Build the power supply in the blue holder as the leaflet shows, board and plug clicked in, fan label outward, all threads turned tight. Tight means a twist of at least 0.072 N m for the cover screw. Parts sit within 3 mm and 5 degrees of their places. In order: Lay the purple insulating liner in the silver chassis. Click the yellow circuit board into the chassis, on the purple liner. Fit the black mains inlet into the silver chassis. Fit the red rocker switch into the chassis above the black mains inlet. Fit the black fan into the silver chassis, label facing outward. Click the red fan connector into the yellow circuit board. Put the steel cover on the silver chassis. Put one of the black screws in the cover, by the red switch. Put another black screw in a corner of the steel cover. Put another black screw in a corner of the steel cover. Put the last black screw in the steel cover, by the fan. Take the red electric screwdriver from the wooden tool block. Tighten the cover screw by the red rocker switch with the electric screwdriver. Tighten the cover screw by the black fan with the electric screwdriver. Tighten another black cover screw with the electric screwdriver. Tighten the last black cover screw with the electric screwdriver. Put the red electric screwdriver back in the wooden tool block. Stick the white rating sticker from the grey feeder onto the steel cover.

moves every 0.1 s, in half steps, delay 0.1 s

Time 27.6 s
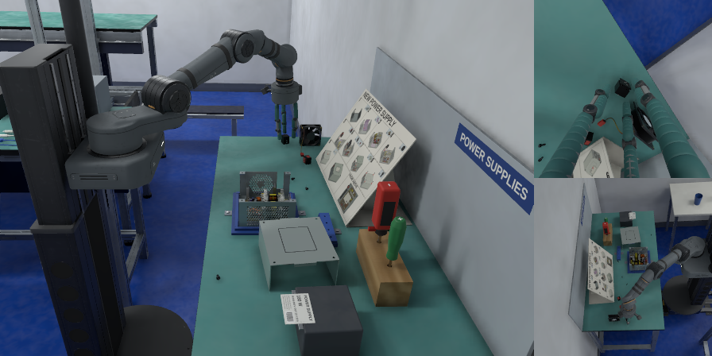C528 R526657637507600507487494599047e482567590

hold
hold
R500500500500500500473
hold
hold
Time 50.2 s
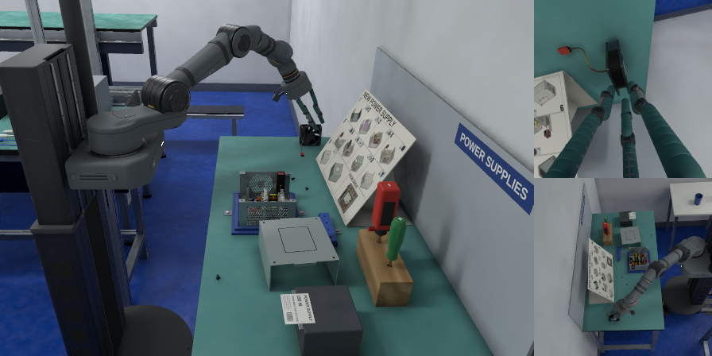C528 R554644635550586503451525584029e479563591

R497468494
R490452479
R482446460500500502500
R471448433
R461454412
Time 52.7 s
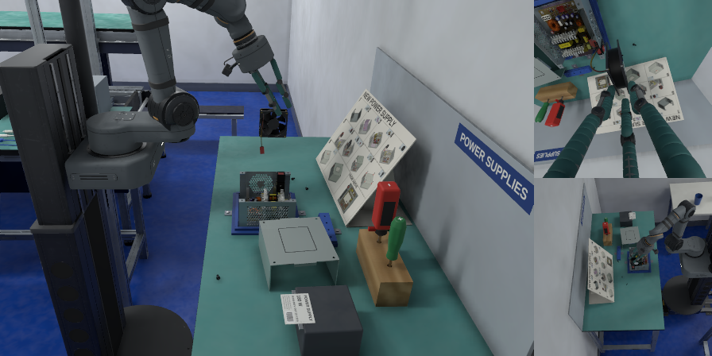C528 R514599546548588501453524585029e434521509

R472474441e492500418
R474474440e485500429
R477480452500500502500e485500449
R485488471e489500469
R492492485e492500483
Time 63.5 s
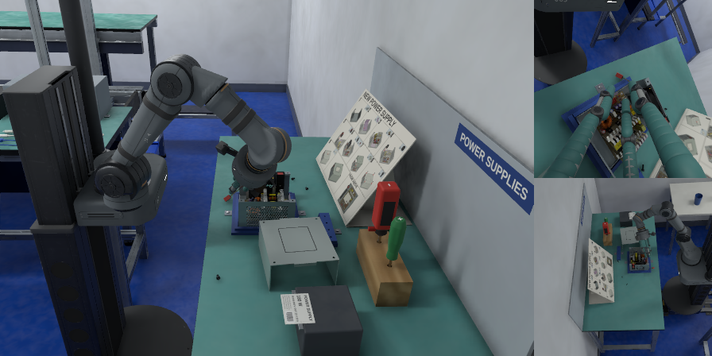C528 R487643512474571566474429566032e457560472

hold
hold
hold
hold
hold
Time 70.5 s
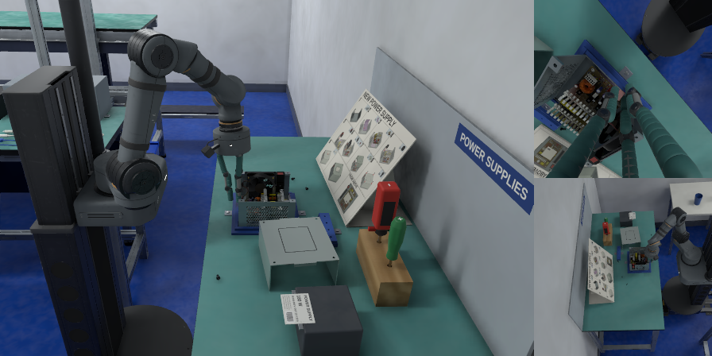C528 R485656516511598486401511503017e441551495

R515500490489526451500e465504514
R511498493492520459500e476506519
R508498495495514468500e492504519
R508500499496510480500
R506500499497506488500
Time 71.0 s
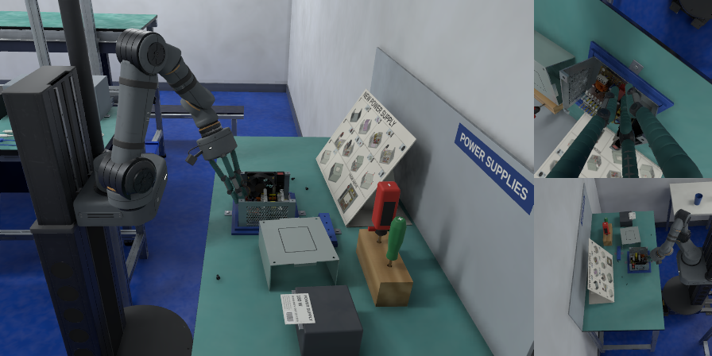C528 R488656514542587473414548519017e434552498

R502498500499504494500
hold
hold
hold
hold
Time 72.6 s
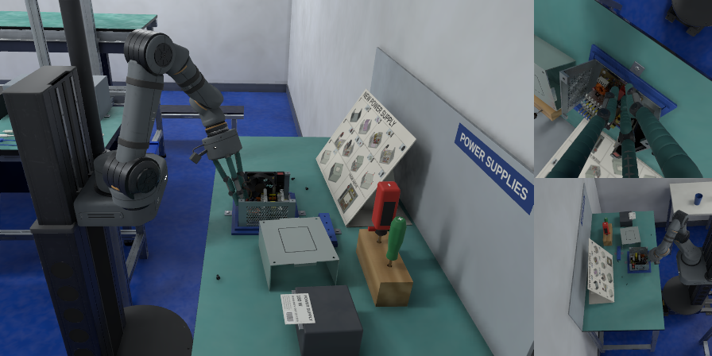C528 R489657513534589470411541521017e438552500

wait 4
R500502502
R498502504
R498504504
R498506502
R500506500
R500506500
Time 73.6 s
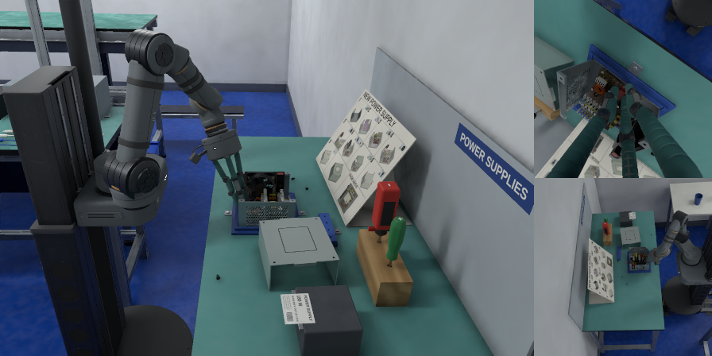C528 R488658514534589470411541521017e438552501

hold
hold
R500506500
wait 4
R500504498
hold
hold
R500506498
hold
hold
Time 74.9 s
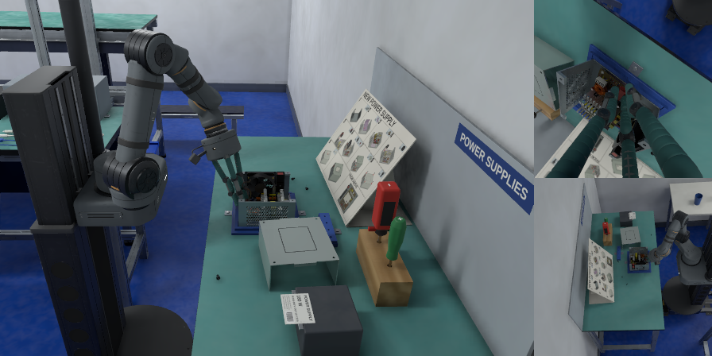C528 R488658514535589471411542521017e438552501

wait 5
R500502498
R500500498
R500500498
hold
hold
R500502500
R498504500
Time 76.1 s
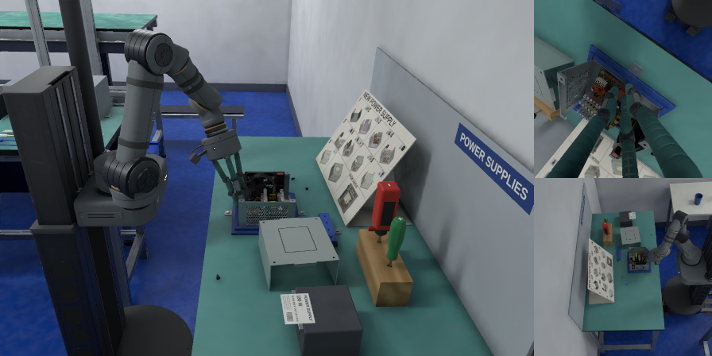C528 R488658514534589470411541521017e438552500

hold
R498506498
hold
hold
hold
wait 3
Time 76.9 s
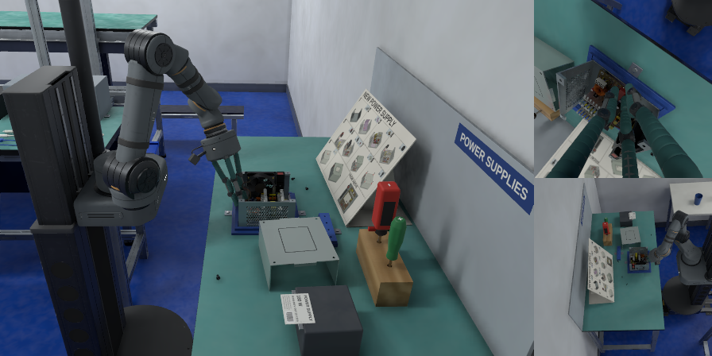C528 R488658514534589470411541521017e438552501

hold
hold
R500504500
hold
R502504500
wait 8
R502504498
R504504498
hold
hold
hold
hold
hold
hold
hold
R502504498502498498500
R502504498504494496500
R502504498504494496500
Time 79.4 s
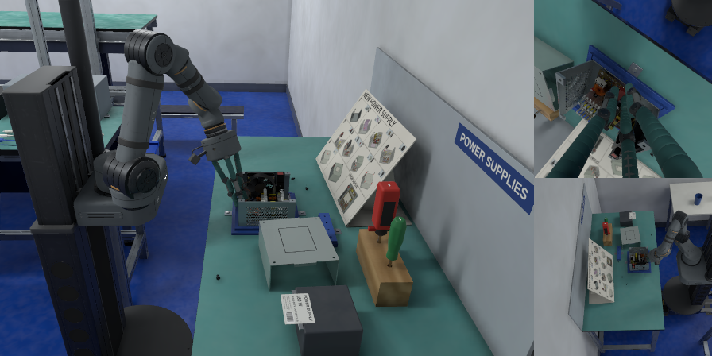C528 R488658514535589471411541521016e437552500

R500504498504494496500
R500504498504494496500
R500506498502494496500
R500506498
R500506498500498500500
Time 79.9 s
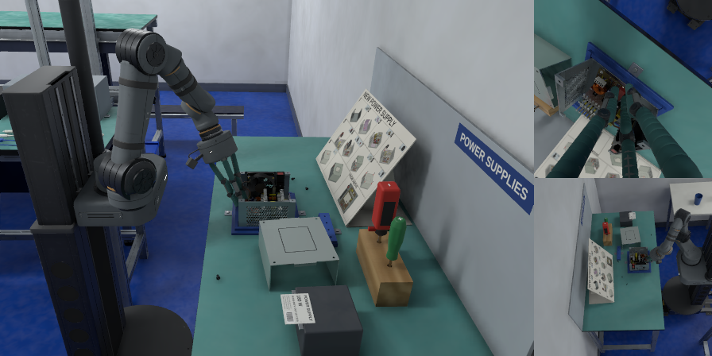C528 R488658514540588477412545518016e434551497

hold
R500506498
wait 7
R500504498
R500502498
R502500500
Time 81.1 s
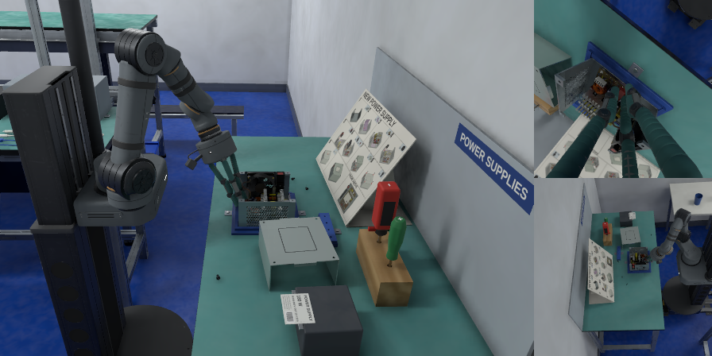C528 R488658514541588477412545517016e433551497

R502498500
R502498500502498500500
R500498500506494499500
R500498498508490501500
R502500498510490501500
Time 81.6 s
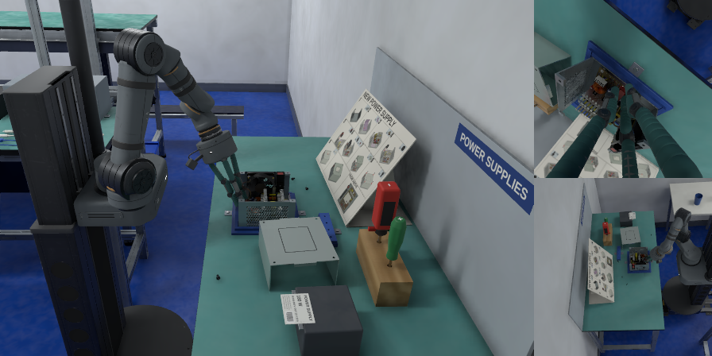C528 R488658514541589479412544516016e433551495

R502500498512490501500
R500500498512488501500
R500500498508490499500
R500500498506494499500
hold
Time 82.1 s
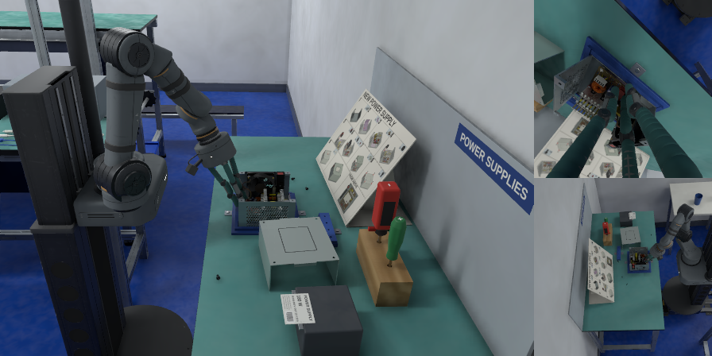C528 R488658513542590492410543511016e428550489

hold
R500500500500498500500
hold
hold
hold
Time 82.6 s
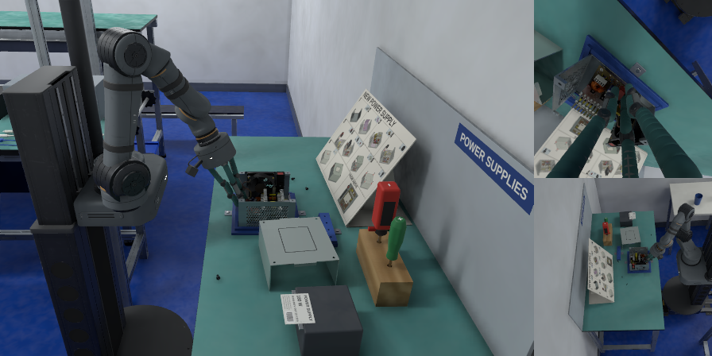C528 R488657513542590494410543510016e427550488

hold
R500502500
hold
R498502500
R498502500
R498504500
R498504500
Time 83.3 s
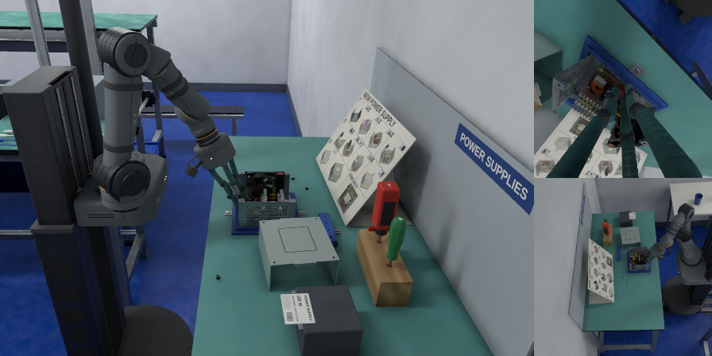C528 R488658513542590494410543510016e427550488

hold
hold
R498504500
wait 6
R498502498499498508500
R498502498500494516500
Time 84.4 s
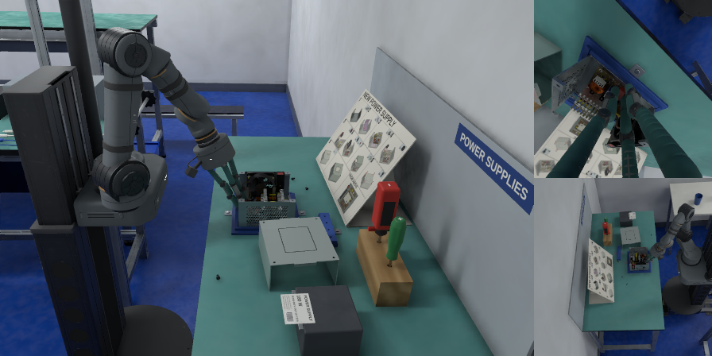C528 R488658513543590494410543510016e427550488

R498502496500492524500
R496500496501492526500
R496500496501492528500
R496500496501492528500
R496500496501492526500
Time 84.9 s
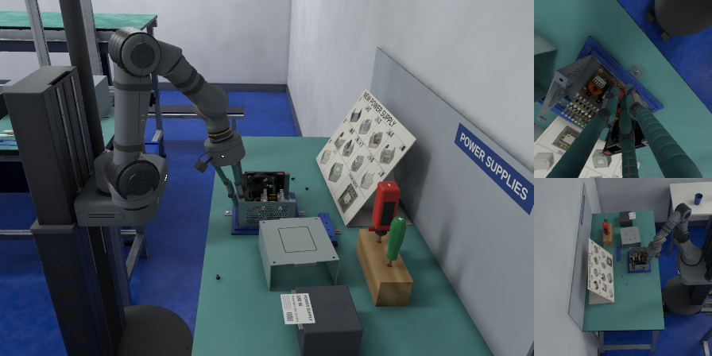C528 R488658513523597498403523503016e433549488

R498500496500492524500
R496500498502494518500
R496502498501496512500
R496502498
hold
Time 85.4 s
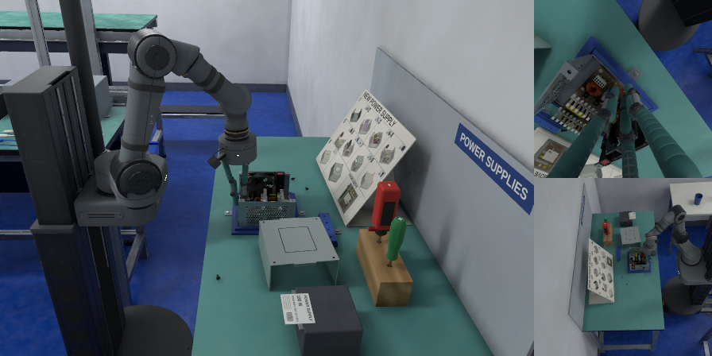C528 R488657513505600501400505497016e441551490

hold
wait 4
R498500500
R500500500498500502510
R500500500500500502503
R502500500500500502500
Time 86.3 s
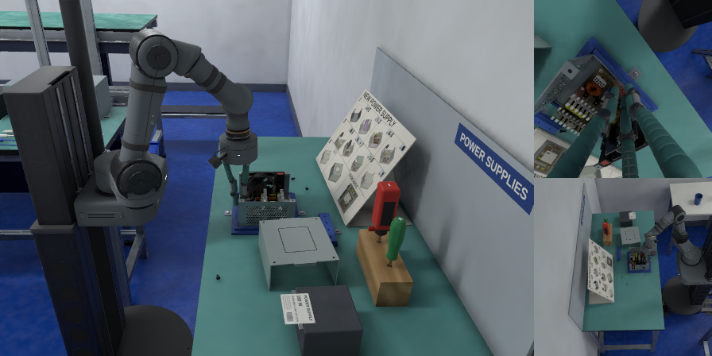C528 R488657513504600500400504497016e442551491

R504498500499500506500
R504496500499500514500
R506496499500500518500
R506496499500500518500
R506496499500500518500
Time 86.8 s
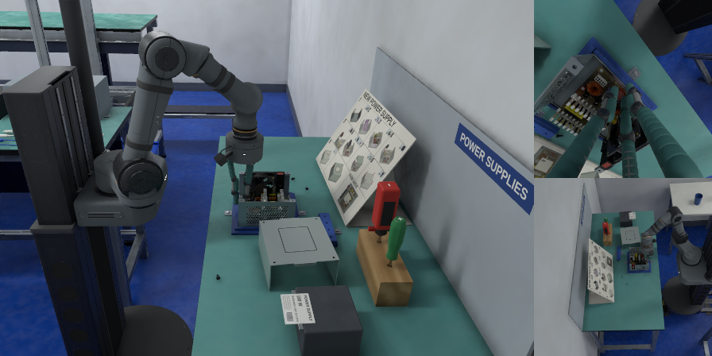C528 R489657513495600500400495497019e447552492

R506496499500500516500
R508498499499500514500
R508498501499500512500
R506498501499498512500
R506500499499498508500
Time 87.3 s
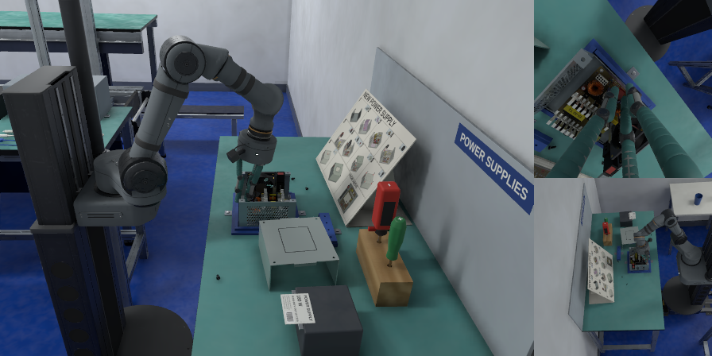C528 R490655513479598500402479497018e457555495

R504500500
R504500500500500500500
hold
hold
hold
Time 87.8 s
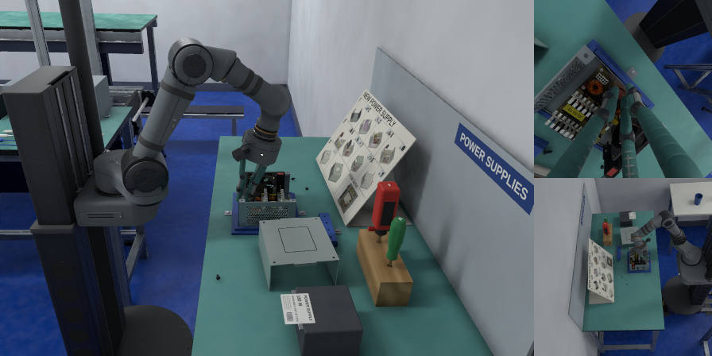C528 R490655513474597499403474497018e461556496

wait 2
R502502500500500500500
R502504500
R502506500500500502500
R500508498500500502500
R500508498498500502500
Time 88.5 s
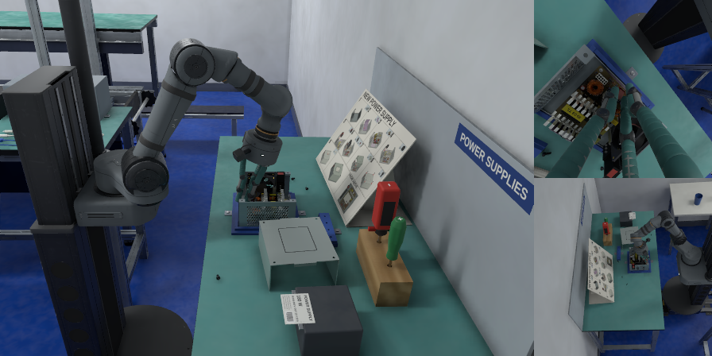C528 R490656513473596500404473497018e462556497

R500506498498500502500
R502504500
hold
hold
R502502500500500500496
hold
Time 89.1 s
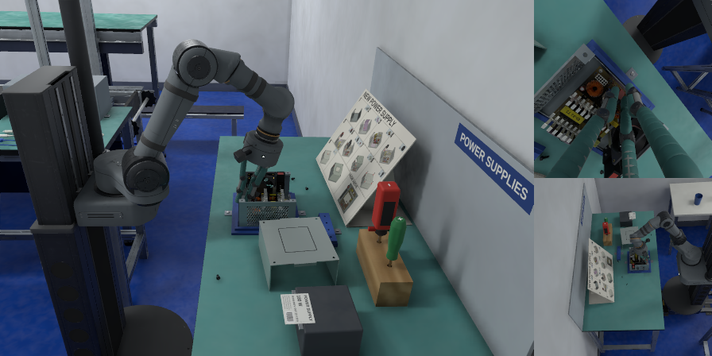C528 R490656513471596499404471497018e463557497

hold
hold
hold
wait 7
R502498500502500496500
R500496500501500490500
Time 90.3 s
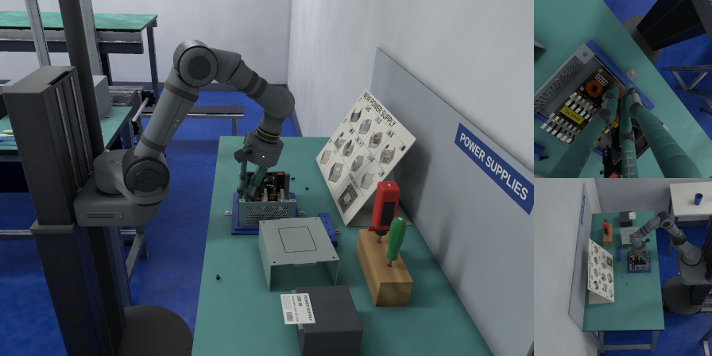C528 R490656513471596499404471497016e463557497

R500494500500500484500
R498496500500500478500
R496498500501500474500
R496498500501500472500
R496498500501500472500
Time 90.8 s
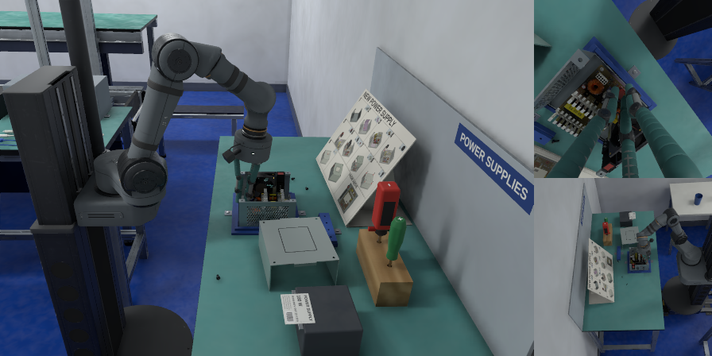C528 R490656513490599499401490497016e453553494

R496498500501500472500
R496500498501500472500
R496500498501500472500
R496500500501500472500
R496500500503500472500
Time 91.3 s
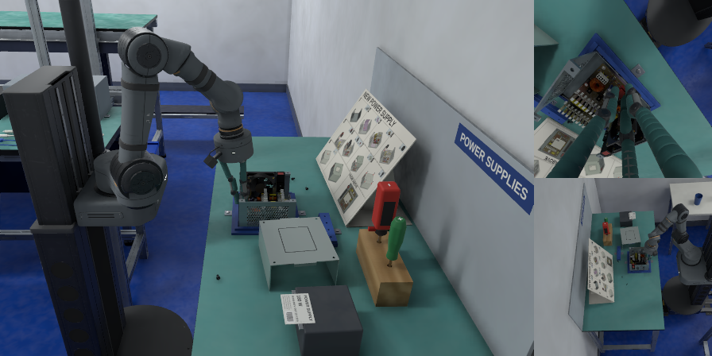C528 R489656513517599500401517497016e437549489

R496502500503500474500e452502483
R496502500502500476500
R494502501500500482500
R498502502503500488500
R502502502
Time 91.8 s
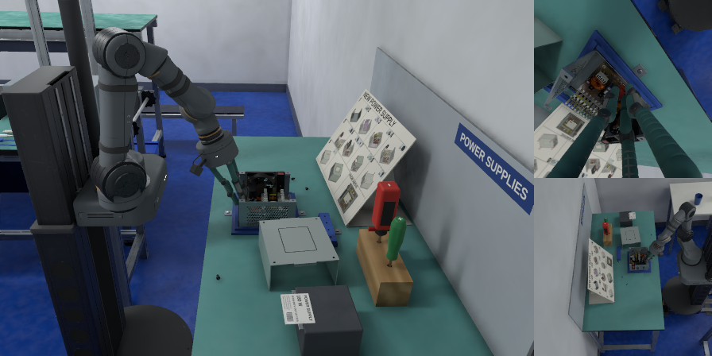C528 R488656513538593501407538497016e426549485

hold
R500500500500500500500
hold
hold
hold
hold
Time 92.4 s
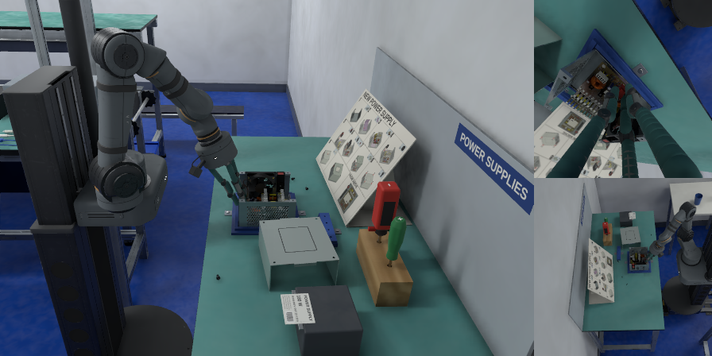C528 R488656513539592502408539497016e424549485

R498500498
R498500496
R498504496
hold
R500504500
hold
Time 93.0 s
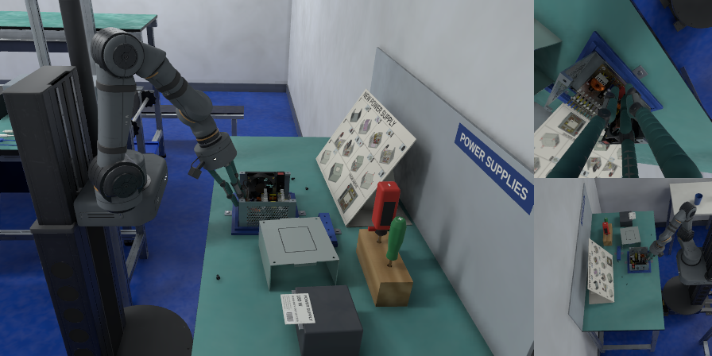C528 R488657512539592502408539497016e424549485

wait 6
R500502498
R500504498
R500504500
R500504500
R500504498500500500506
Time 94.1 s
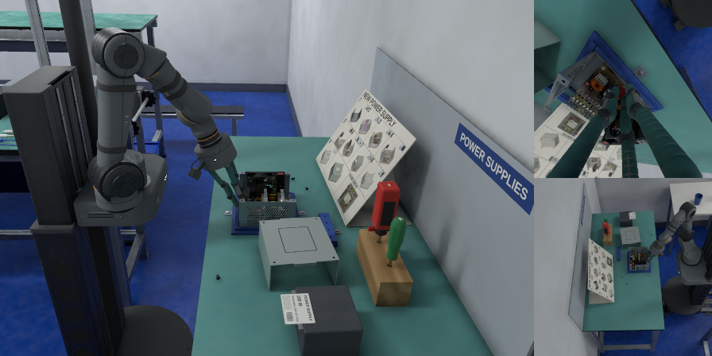C528 R488657512539592502408540497016e425549485

hold
hold
hold
hold
hold
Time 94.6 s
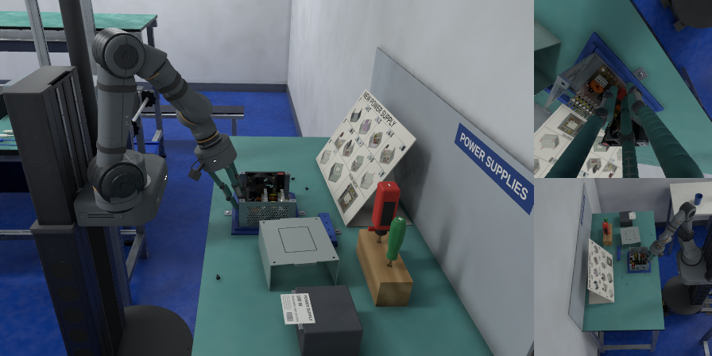C528 R488658512539592502408539497022e425549485

hold
hold
R502498500499500508500
R504496500498500518500
R506494499497502526500
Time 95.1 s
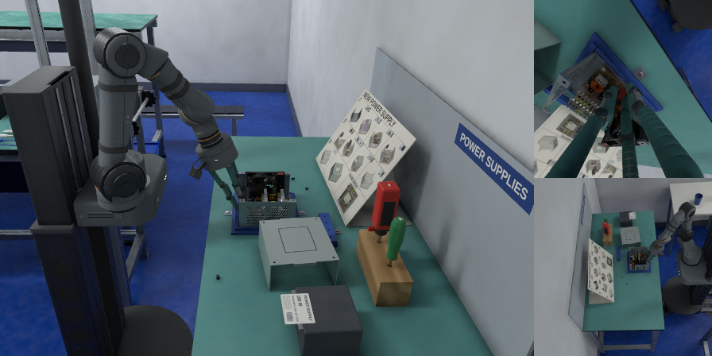C528 R488657512536593501407536497022e426549485

R504494502497500532500
R502496502499500532500
R502498502499498528500
R502498502498498522500
R502498502499500514500
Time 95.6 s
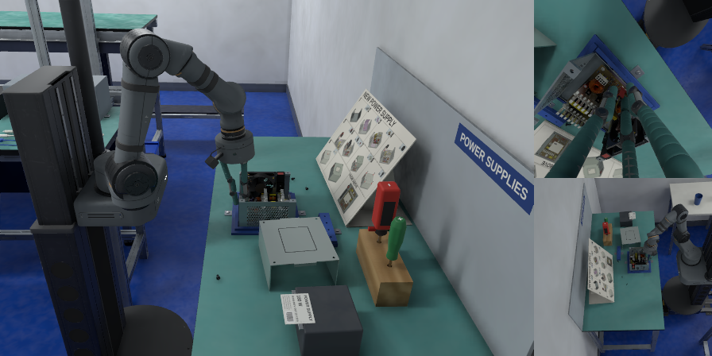C528 R489656513509600500400509497022e438550489

hold
hold
hold
hold
hold
hold
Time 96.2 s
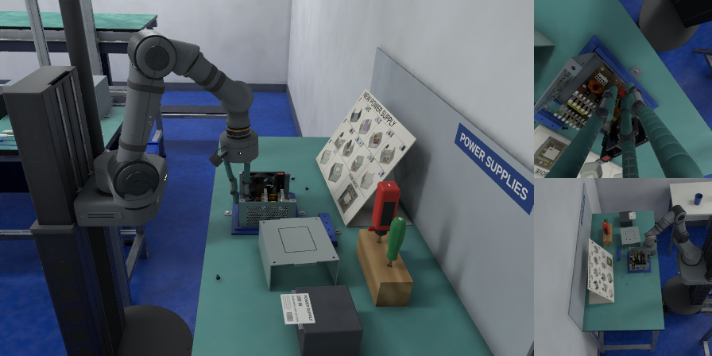C528 R489656513505600500400505497022e441551490

hold
R500500498501500506500
R500500498499500512500
R500500500499500514500
R500500500499498514500
R500500500501498512500
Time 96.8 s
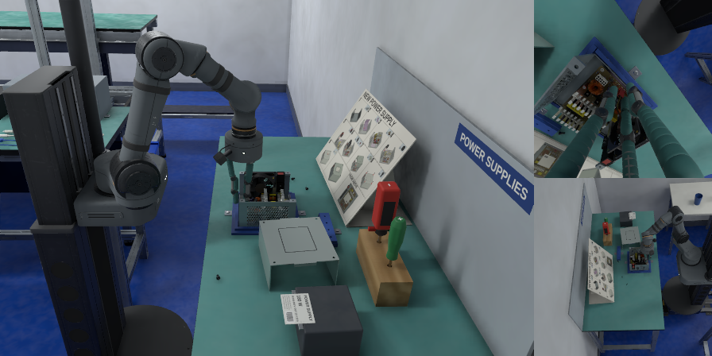C528 R489656512497600500400497497022e445552491

R502502500501500506500
R500500500500500502500
hold
R500500500
hold
R500500500500500500487
hold
